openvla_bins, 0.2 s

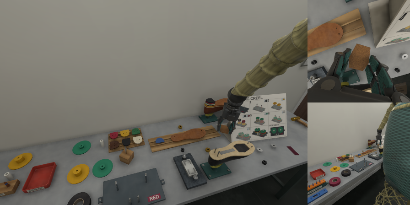R 428 154 849, 0 84 55, 93 20 -31, 52. Base. Camera 737, 0 -84 -54

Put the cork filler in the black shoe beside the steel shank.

131 127 108 128 151 143 97 128 128 128
